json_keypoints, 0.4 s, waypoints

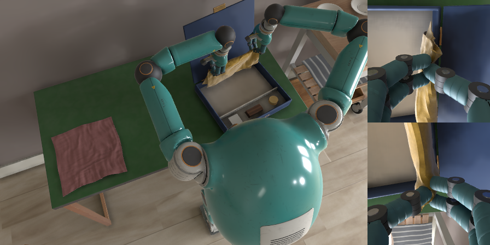R 520 -226 182, 19 3 -98, 97 15 19, 0, tips 0 -5 142, 12 8 144, -12 7 144. L 477 -19 178, 17 3 -99, 97 15 17, 0, tips 0 3 142, 12 -5 143, -12 -5 144. Base. Camera -190 314 1151, 43 -12 -90, -31 -95 -2
{"right": {"points": [496.8, -229.7, 299.5, 510.1, -227.7, 179.8, 529.5, -224.7, 183.7], "thumb": [0.0, -4.7, 142.3], "index": [11.5, 8.3, 143.8], "middle": [-11.5, 7.3, 143.6]}, "left": {"points": [457.1, -23.2, 295.8, 486.7, -17.6, 179.2, 467.2, -20.5, 175.8], "thumb": [0.0, 2.9, 142.3], "index": [11.5, -5.5, 143.4], "middle": [-11.5, -5.2, 143.7]}, "base": [0.0, 0.0, 0.000]}

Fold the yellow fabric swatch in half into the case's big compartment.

{"right": {"points": [496.7, -229.8, 299.5, 510.0, -227.7, 179.8, 529.4, -224.7, 183.7], "thumb": [0.0, 17.3, 127.8], "index": [11.5, -8.8, 135.4], "middle": [-11.5, -8.4, 135.6]}, "left": {"points": [457.1, -23.1, 295.9, 486.7, -17.5, 179.3, 467.2, -20.4, 175.9], "thumb": [0.0, -19.4, 127.4], "index": [11.5, 10.8, 135.1], "middle": [-11.5, 10.3, 135.9]}, "base": [0.0, -0.1, 0.000]}
